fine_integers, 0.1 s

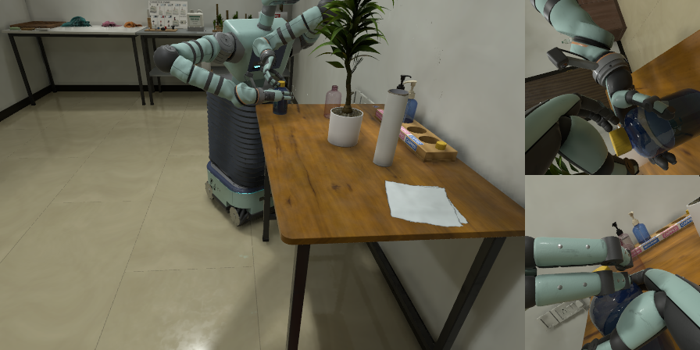R 417 -99 804, -49 84 -21, 86 51 0, 64, tips 13 1 104, 18 76 105, 4 79 105. L 425 -117 852, 74 35 -57, -43 90 -1, 47, tips 12 -10 105, 20 -69 106, 6 -69 105. Base. Camera 1462 -926 1180, -71 50 -49, 57 82 2
41738,-9929,80443,-9170,-16020,-7422,6415,1261,58,10444,1791,7581,10501,371,7885,10534,42484,-11723,85248,-4862,21358,2397,4689,1237,-967,10457,2022,-6915,10557,572,-6917,10536,0,0,0

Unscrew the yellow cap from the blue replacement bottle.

41784,-9951,80427,-9195,-16037,-7409,5449,1252,497,10439,1791,6981,10501,371,7385,10534,42477,-11793,85198,-4561,20906,2493,4851,1244,-869,10456,2021,-6982,10556,570,-6986,10538,-3,0,-1
